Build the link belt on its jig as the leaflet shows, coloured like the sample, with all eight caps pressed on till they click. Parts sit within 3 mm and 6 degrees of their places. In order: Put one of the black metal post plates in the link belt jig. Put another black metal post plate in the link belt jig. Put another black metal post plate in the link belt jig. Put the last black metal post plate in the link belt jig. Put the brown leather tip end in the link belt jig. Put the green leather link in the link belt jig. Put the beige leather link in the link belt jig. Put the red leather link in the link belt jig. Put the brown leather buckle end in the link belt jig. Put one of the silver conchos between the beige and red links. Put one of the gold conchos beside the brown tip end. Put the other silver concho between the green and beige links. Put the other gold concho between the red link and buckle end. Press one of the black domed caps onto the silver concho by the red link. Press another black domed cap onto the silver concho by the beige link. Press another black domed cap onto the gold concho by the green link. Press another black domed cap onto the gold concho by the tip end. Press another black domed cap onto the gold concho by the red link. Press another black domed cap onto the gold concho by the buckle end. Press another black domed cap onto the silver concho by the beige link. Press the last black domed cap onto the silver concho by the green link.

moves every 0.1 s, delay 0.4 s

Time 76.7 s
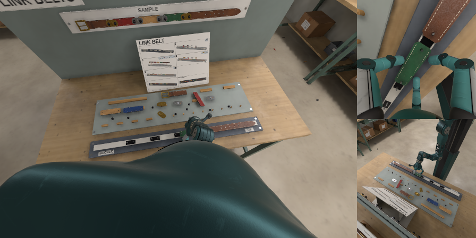C562 R521672319499600509517509402058t500462644i532519643m468519644e504645240 E519562

R468492510500492499500
R457496514500490499500
R450500516500488499500
R448500517500487500500
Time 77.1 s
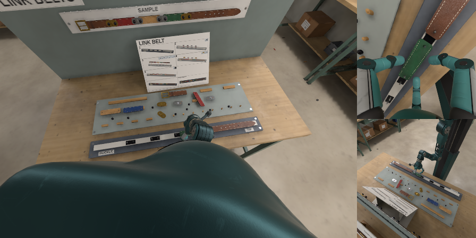C562 R519667320499600509519509402058t500463644i532519643m468519644e505645242 E519562

R447500517499486500500
R447500517499486499500
R446500517499487499500
R446500517499487500500
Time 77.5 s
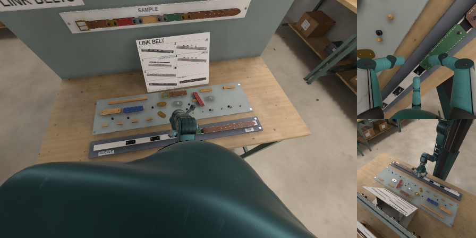C562 R501666325499600509534508406058t500463644i532519643m468519644e507645246 E519562

R446500518498486500500
R447500518498486500500
R447500517499487500500
R447500517499487500500
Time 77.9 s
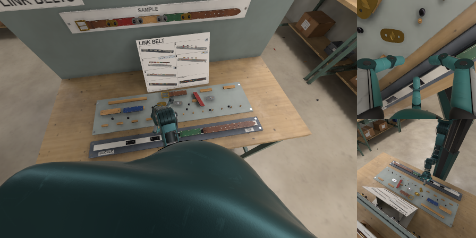C562 R479666332500600507551506414058t500463644i532519643m468519644e504644257 E519562

R447499517499486500500
R447499518499486500500
R447500517499487500500
R447500517499487501500
